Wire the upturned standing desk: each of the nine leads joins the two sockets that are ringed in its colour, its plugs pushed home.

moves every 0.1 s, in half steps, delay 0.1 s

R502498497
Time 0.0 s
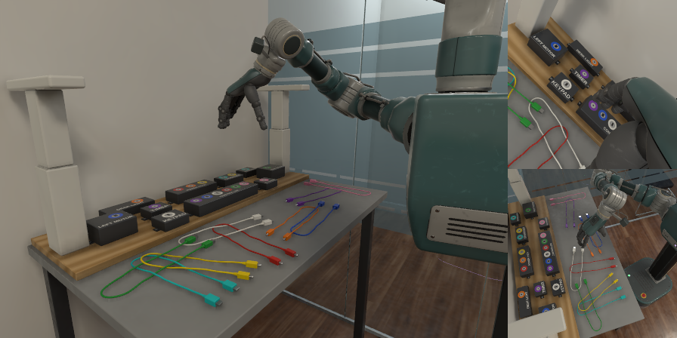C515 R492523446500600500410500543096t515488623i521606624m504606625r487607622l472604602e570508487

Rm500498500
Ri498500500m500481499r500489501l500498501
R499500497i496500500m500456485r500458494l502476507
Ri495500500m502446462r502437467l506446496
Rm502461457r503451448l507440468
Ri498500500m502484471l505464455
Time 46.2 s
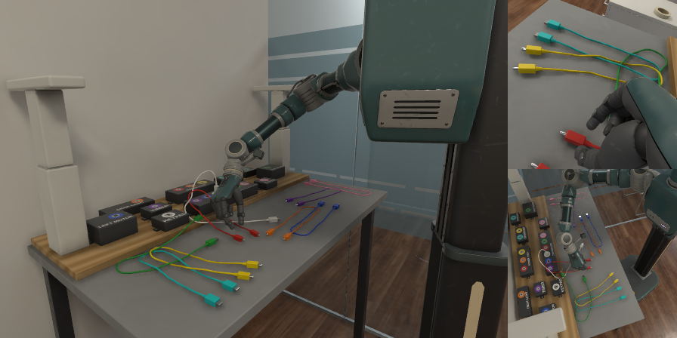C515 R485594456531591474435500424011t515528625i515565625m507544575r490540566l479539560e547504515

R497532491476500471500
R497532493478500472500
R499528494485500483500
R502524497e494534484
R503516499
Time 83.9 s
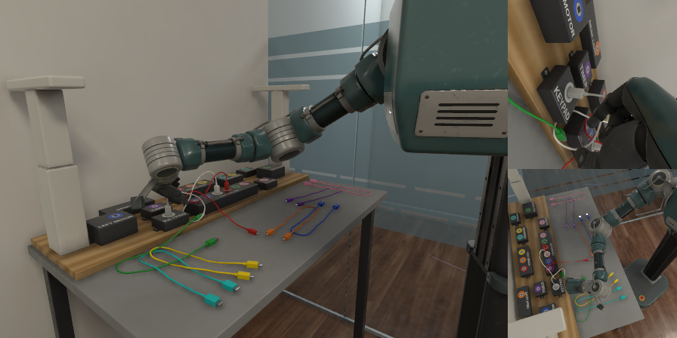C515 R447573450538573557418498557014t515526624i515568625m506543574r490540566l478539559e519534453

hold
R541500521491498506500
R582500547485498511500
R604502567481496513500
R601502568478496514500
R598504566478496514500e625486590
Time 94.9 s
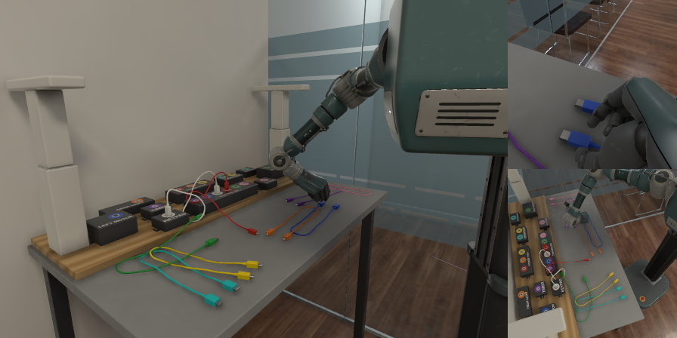C515 R557597519531583547584500446014t515526624i515568625m506543574r490540566l478539559e574502495

R502526497
R502514497
R501504498
Rt499499500
hold
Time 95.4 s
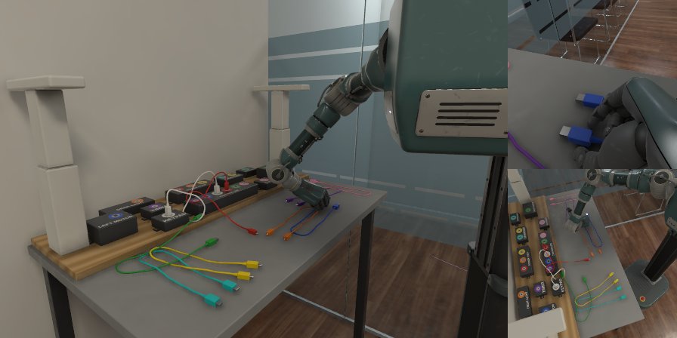C515 R558602519535576555584500446014t516526624i515567625m506543574r490540566l478539559e568506494

Rt499502500i500498500
Rt499504500i500496500
hold
Rt499505500i500495500
Rt499504500i500495500
Rt499504500i500494500
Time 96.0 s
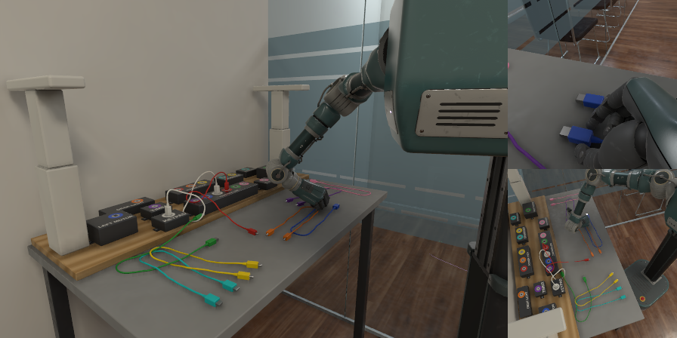C515 R558602519536576554584500446008t516531625i516564626m506543574r490540566l478539559e568507494

Rt499505500i500494500
Rt499503500i501493500
Rt499505498i500493497
R501504498t500511496i502487495m500500497r500500497l501501498
R501500498t500516494i502483493
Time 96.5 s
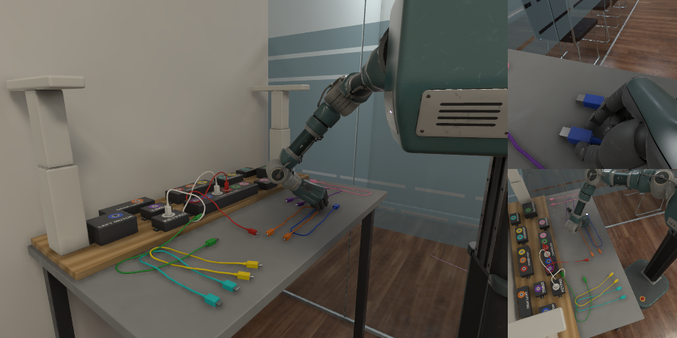C515 R558602519536576554584500445004t516533625i516561626m506543574r490540566l478539559e568507494

R499482497i502485494m500500497r500500497l501501497
R498460499t500516495i502484495m500500497r500500497
R494440498496494502500t501513496i502487496m500500497l500500498
R485436497492488502500t501509498i502491498m500500497r500500497l500500498
R471446499486480500500t500507498i501493498m500500497l500500498
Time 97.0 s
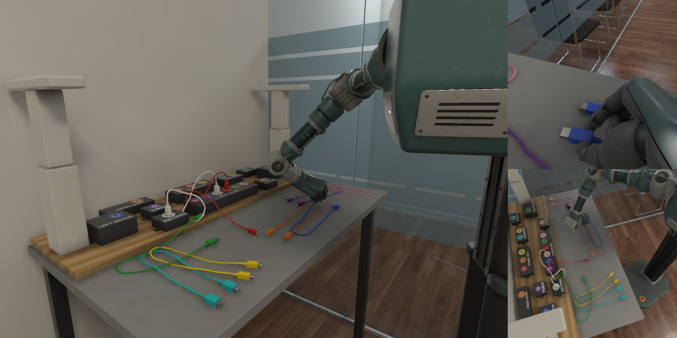C515 R557594519533578554586500448003t516533624i515560626m507544569r490540561l479540555e572503495

R458460500481472499500t501509497i502491497m500500497r500501497l500501498
R450470502480466498500t501507498i501492498m500500497l500501498
R447472500477462498500m500501498
R445472498477460498500r500502499
R443472497477460498500
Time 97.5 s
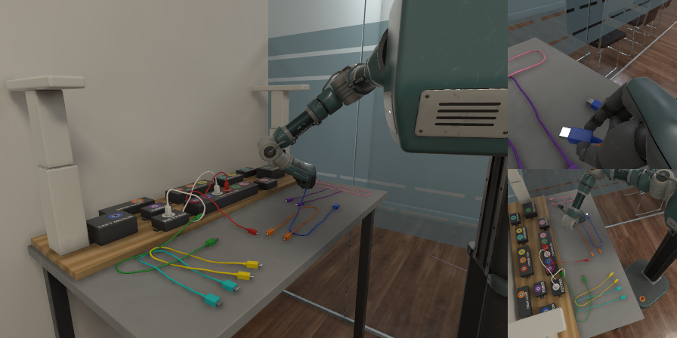C515 R546585520521586547596493471004t516533624i516561626m507544565r490541558l478541552e573498495

R443474497478460497500e476486500
R445474496479460495500e476484500
R446476494480460494500e481490499
R446478494480460494500
R444478493483458493500
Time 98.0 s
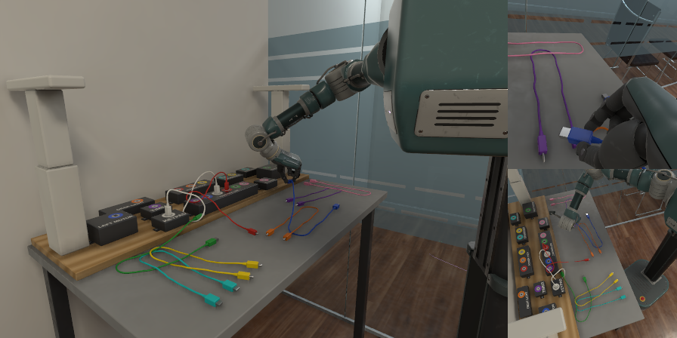C515 R529579519508594532598487513005t516533624i516560626m507545565r490543557l478541552e569495495

R445478491483458493500
R446478490484458491500
R446480490484460491500
R446482490484458489500
R446482490486458488500
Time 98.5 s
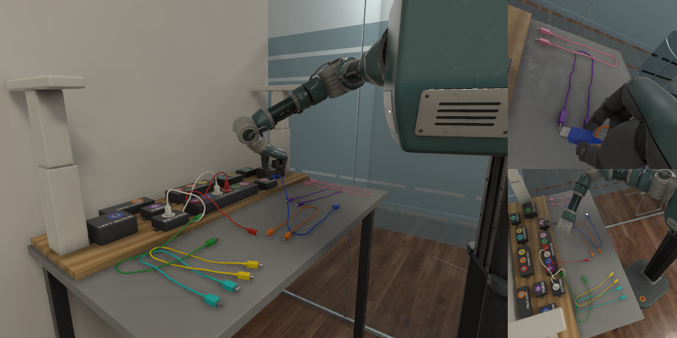C515 R515574517506598519585485550005t516533624i516560626m507545565r490543557l478541552e563493495

R449482489488458486500
R450484487488458486500
R450484487488458486500
R451486486490458486500
R451486486491458484500
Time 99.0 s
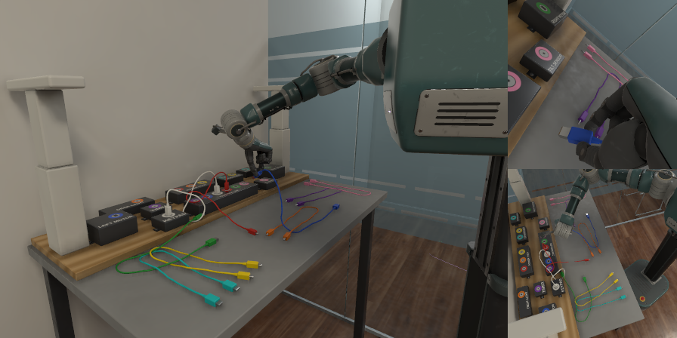C515 R502570514511599511561484578005t516533624i516560626m507545565r490543557l478541552e556492494

R453488487491458484500
R453488487493458483500
R454490485493458483500e464486489
R454490485495460482500e466486486
R454490485496460481500
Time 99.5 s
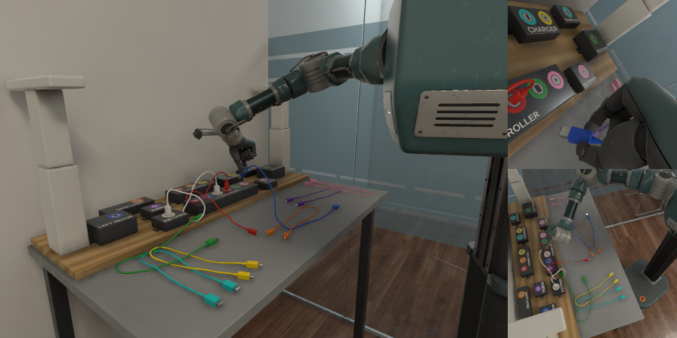C515 R490568512522597510525485596005t516533624i516560626m507545565r490543557l478541552e548489491

R456492486496458481500
R457494485499458480500
R457494485501460481500
R457494485500460478500
R458494488502460477500
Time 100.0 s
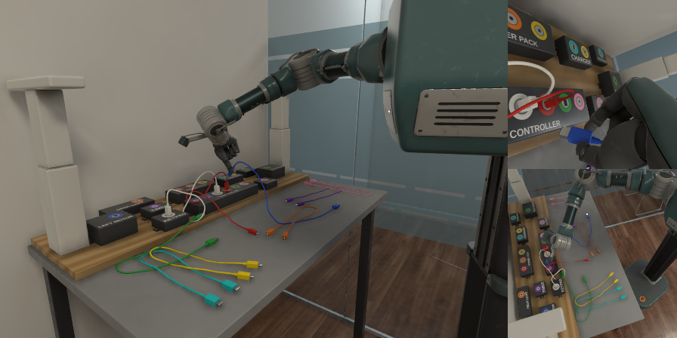C515 R477566509535591519482486597005t516533624i516560626m507545565r490543557l478541552e539487488

R459496486503460478500
R459498486505460479500
R459498486506460477500
R457500485507462476500
R459500486509462477500
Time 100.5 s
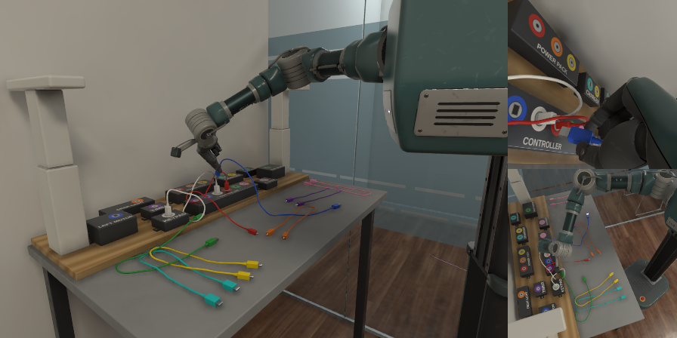C515 R466565507544582537446491584005t516533624i516560626m507545565r490543557l478541552e531486483

R461504485509464477500
R463506487510466478500
R470522487508472481500
R478536490507480486500
R489546495506488492500
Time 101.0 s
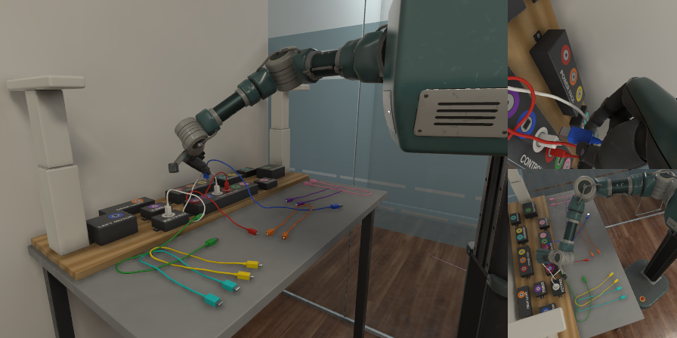C515 R457567505546570554425498566005t516533624i516560626m507545565r490543557l478541552e523488477

R498544496
R502526497500498500500
R501508498
hold
R502498497
Rt502508498
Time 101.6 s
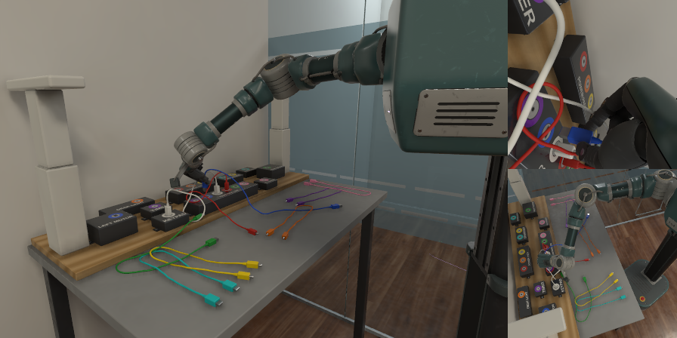C515 R455576505545567558421500561005t516533624i516560626m507545565r490543557l478541552e519493474

hold
R502490497
R501464496506498499500
R501446498509498497500
R502460511511498495500t499507498i501492497
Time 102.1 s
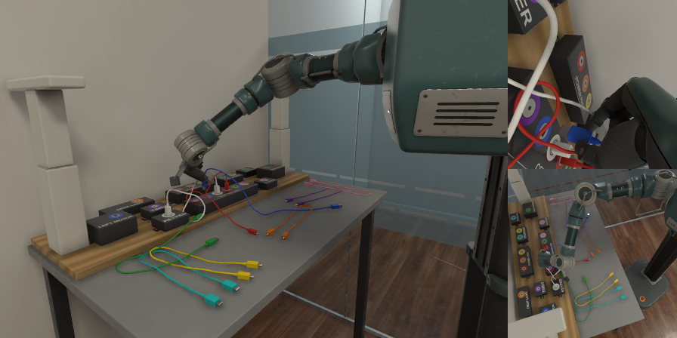C515 R455573505545567559421499561005t518533624i516560626m507545565r490543557l478541552e520491475

R506498519511498495500
R504544515
R503568502
R502560497
R504534488
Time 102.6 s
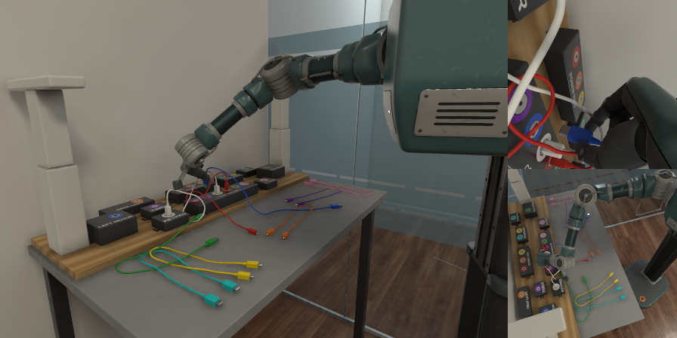C515 R456576508546561564420498560005t517533624i516560626m507545565r490543557l478541552e518494473

R508512467
R513502443
R514498434
R512498448
R501496491
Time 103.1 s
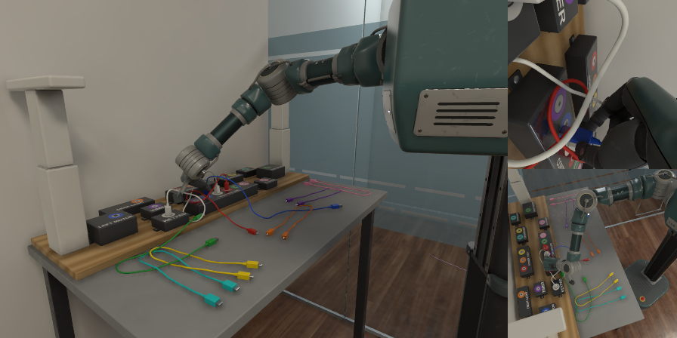C515 R458581499546561564420497560005t517533624i516560626m507545565r490543557l478541552e517496471

R496496531500500500500
R492496546
R494496537
R494496515
R498498499500498500500
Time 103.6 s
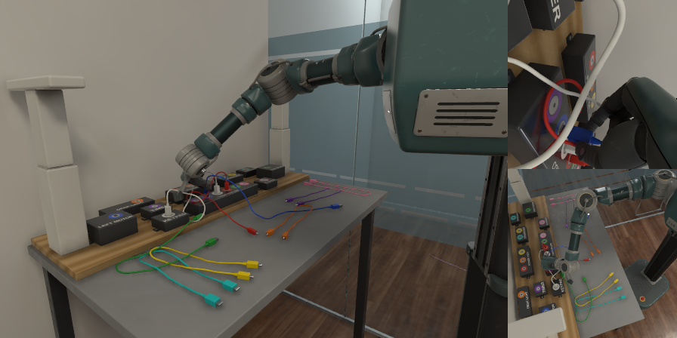C515 R457580504546561564420498560005t517533624i516560626m507545565r490543557l478541552e517496472

R500502493500494500500
R503504499
R503504507500506500500
R503502507500512500500
R503504502500500500500
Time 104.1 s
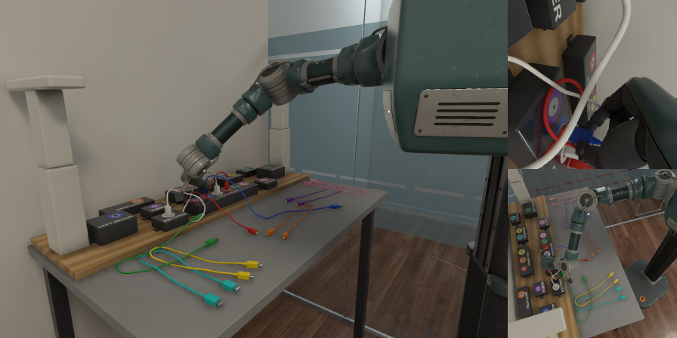C515 R457581505545561564419498559005t517533624i516560626m507545565r490543557l478541552e517497472

R504504501500490500500
R504504501500500500500t500509498i501491498
R502506497500510500500t501510497i502489497m500500499l500501499
R500506493500504500500t501512497i502488496r500500499
R503504492500496500500t501511497i502489496m500500499
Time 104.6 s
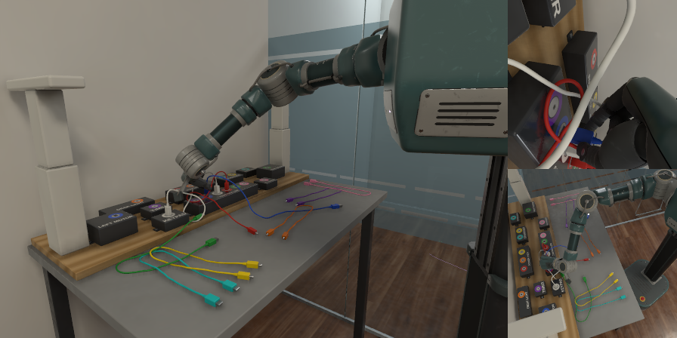C515 R457582505546562564420498560005t515533624i515560626m507545565r490543557l478541552e517498471

Rt501512497i502487496m500500499
R505502496500498500500t501514496i502485495
Rt502515495i503484494
Rt502516495i503482494
R504502498t502522492i504477491
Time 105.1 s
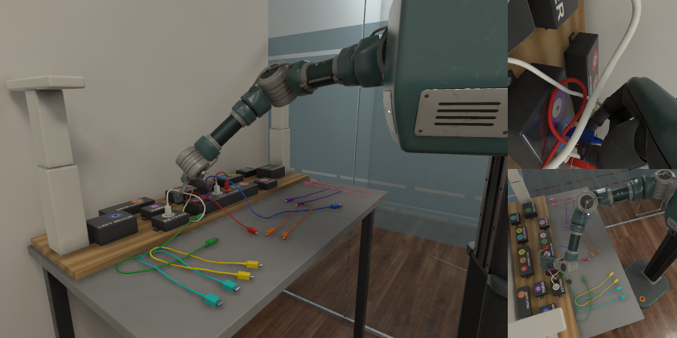C515 R457582504546561564420497560004t515534624i515560626m507545563r490543556l478542551e517498471

R507508497t504533485i507466483m500500501
R507514497t505536482i508463480
R508518496500494500500m500501500
R511518495i508463479m500500499
R511516495498506499500t506535482i508462479
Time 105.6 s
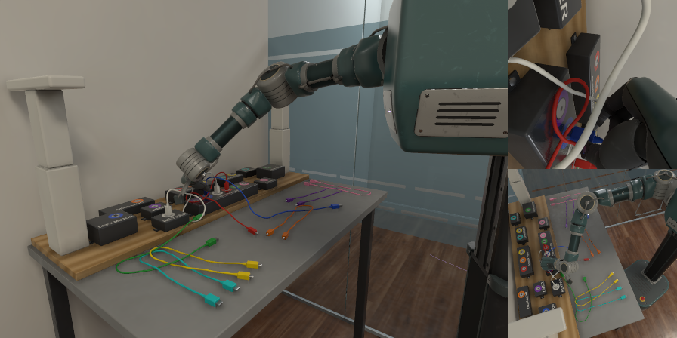C515 R457583504545561565419497558002t514536624i515561626m507545564r490543556l478542551e517499471

R508518496498514499500
R507520493497506498500
R509518494498496496500
R509518497
R508516498
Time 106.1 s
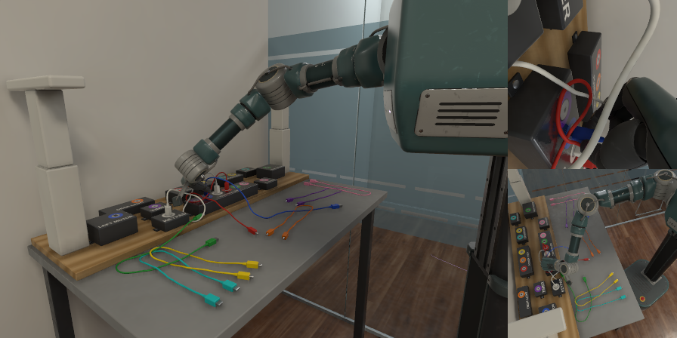C515 R457584504546561564421496561001t513537623i515562626m507545563r490543556l478542551e516500470

R507516497497498498500
hold
hold
R512516496498494499500
R515518493498492499500
